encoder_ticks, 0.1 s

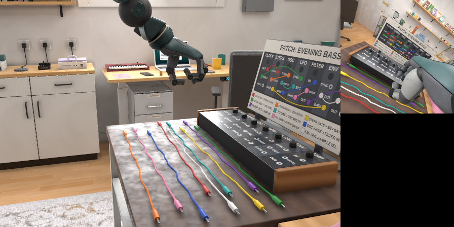R joints 21 27 122 -12 11, 576 -175 1011, 16 6 -98, 86 -50 11, 8, tips 18 31 106, 18 63 108, 6 43 74. Torso joints 705. Camera -10 -821 1188, 61 75 -28, 78 -63 -1
2287,2350,3431,1911,2178,8,18,31,106,18,63,108,6,43,74,705

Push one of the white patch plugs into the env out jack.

2347,2368,3425,1909,2095,8,18,31,106,18,64,108,6,44,74,705
